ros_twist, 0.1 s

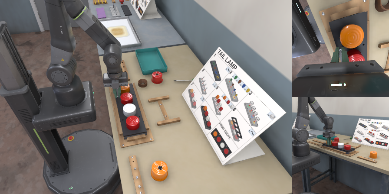R 295 -112 48, 0 0 -100, 99 -17 0, 7. Base. Camera 235 -892 760, 18 70 -69, 97 -25 0

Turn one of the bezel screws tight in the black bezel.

twist: {linear: {x: 0.000, y: 0.000, z: 0.000}, angular: {x: -0.01, y: 0.03, z: -1.72}}
gripper: {position: 0.000}
cmd_vel: {linear: {x: 0.000, y: 0.000}, angular: {z: 0.00}}
